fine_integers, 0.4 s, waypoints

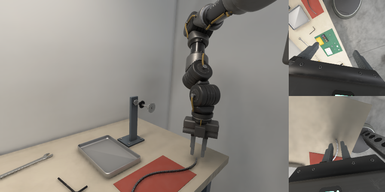R 116 -446 36, 0 0 -100, -89 45 0, 24. L 450 -83 446, 0 0 -100, 0 100 0, 110. Camera 365 65 362, -10 -97 -23, -100 9 3
11611,-44570,3585,-16442,26749,-14,2371,44974,-8263,44614,12,-31404,-14,11000

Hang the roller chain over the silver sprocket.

11693,-44585,1256,-16574,26659,-34,2371,44967,-8263,44615,13,-31406,-11,11000
